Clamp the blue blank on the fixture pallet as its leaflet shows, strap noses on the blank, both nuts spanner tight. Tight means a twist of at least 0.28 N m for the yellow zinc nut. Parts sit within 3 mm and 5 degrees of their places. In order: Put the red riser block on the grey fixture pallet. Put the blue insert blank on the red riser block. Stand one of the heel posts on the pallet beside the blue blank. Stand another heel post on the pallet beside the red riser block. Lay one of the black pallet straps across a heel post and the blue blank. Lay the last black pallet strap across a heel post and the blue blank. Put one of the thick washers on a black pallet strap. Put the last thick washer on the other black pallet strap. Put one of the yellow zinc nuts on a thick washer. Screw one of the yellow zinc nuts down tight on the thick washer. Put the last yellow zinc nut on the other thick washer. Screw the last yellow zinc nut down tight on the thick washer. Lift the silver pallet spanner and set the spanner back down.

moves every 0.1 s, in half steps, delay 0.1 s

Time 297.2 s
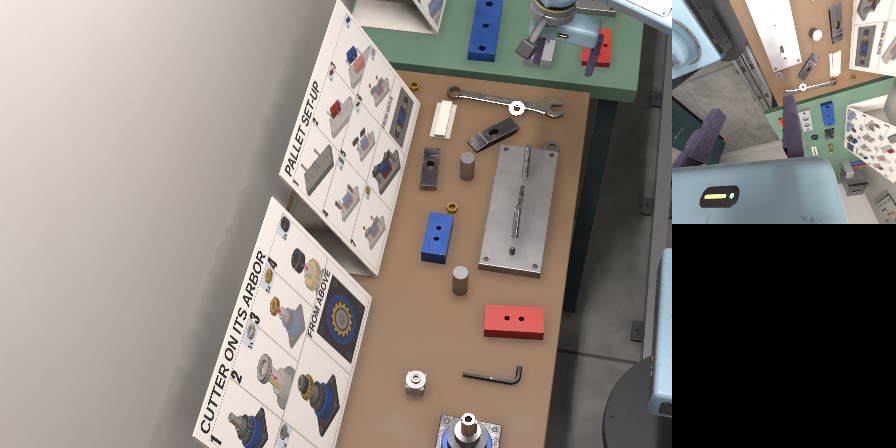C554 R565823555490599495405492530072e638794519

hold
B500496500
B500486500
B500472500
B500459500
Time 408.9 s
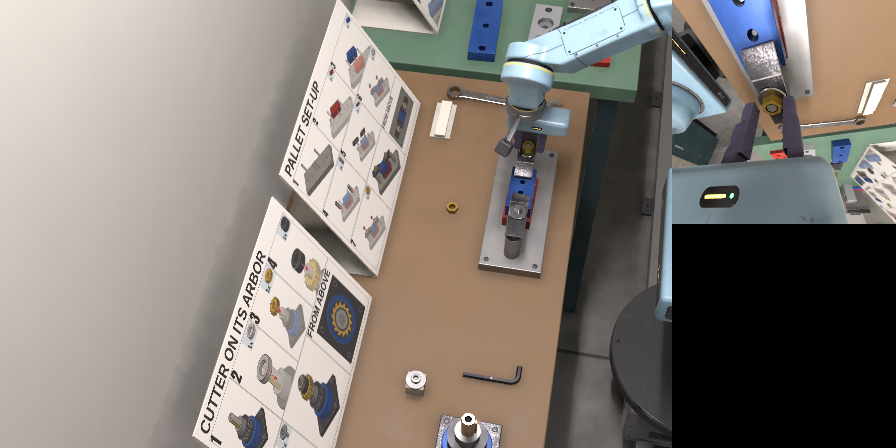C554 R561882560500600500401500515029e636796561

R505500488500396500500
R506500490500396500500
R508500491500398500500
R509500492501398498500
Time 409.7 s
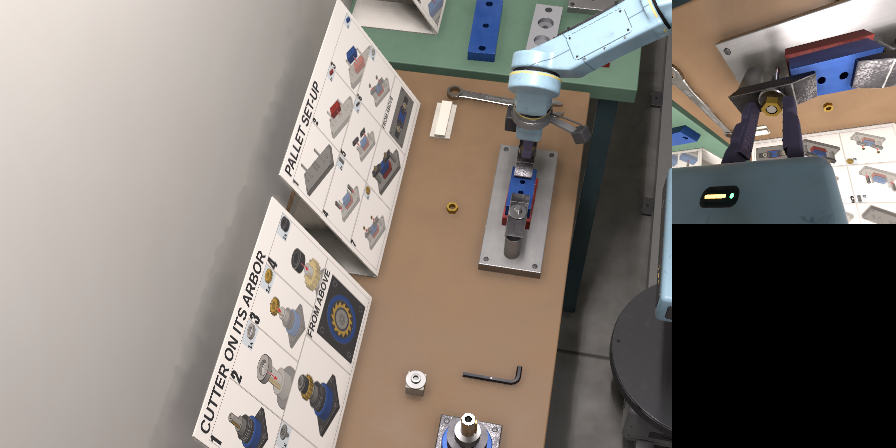C554 R564882556500600500485500401029e638796563

R512500502500402500500
R510500503500404500500
R509500508500404500500
R508500509500404500500
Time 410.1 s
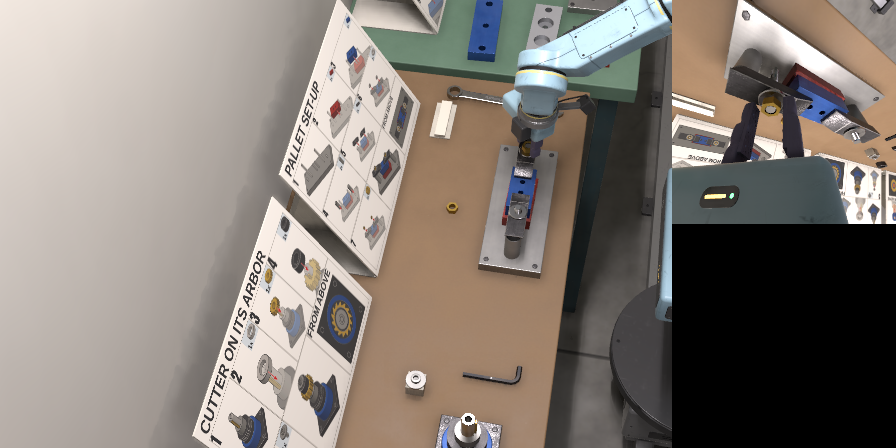C554 R567882556500600500557500418029e640795564

R507500511500404500500e507498514
R504500511500404500500e504500517
R501502511500404500500
R501500508500408500500
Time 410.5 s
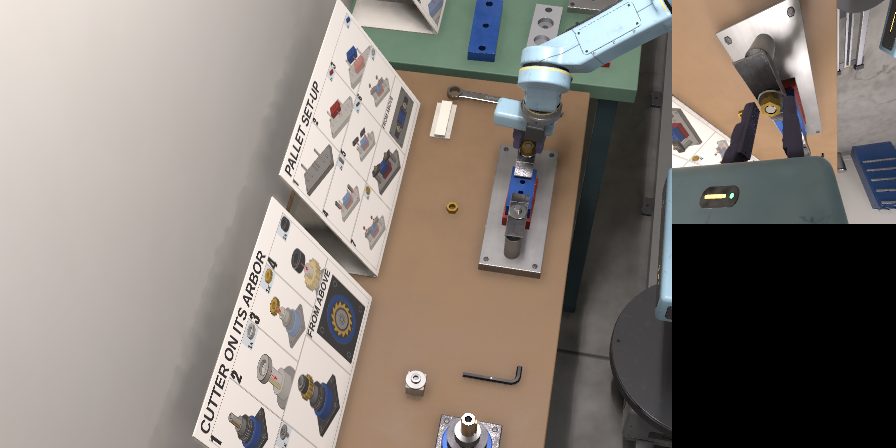C554 R568882559500600500597500477029e642795567

R496500507500420500500
R492500506500440500471
R493500502500486500500
R498500496500534500500
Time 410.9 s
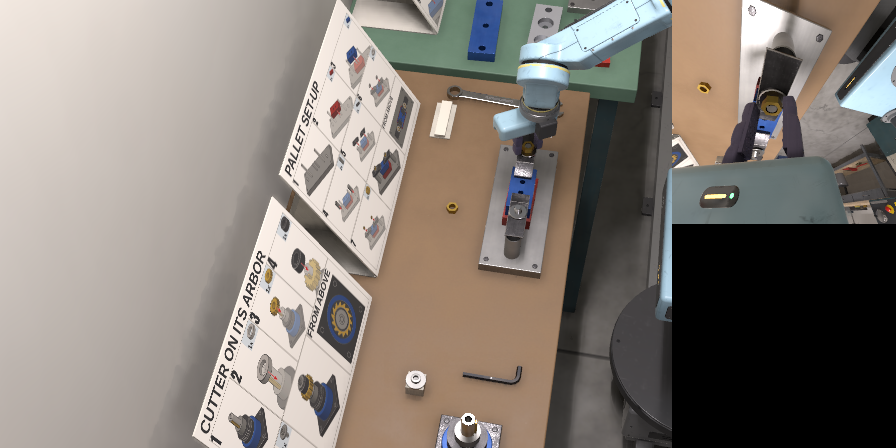C554 R567882560499600500593500536026e641796569

R502500494500570500500
R502500491500590500500
R501500490500600500500
R499500492499602502500
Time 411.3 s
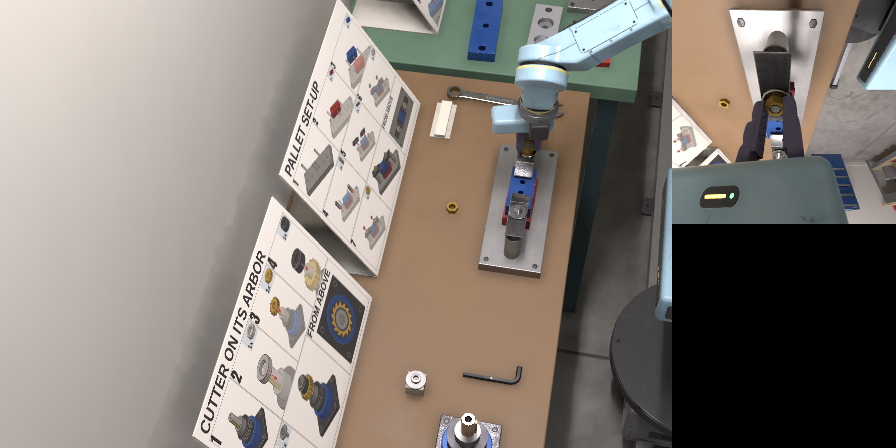C554 R567882559500600500600500493018e641796568

R498500493499602502500
R495500493500602500500
R494500495500600500500
R493500496500598500500
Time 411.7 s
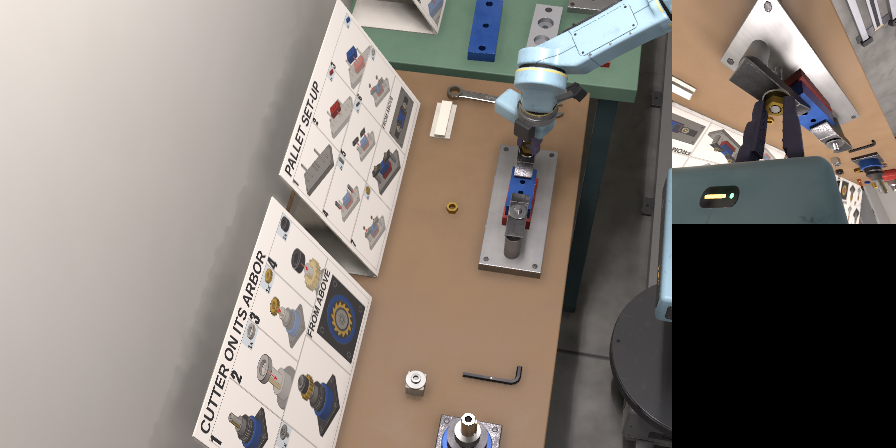C554 R566882558499600500566500425018e640796566

R493500496500598500500
R493500499500600500500
R492500501500600500500
R493500502500598500500
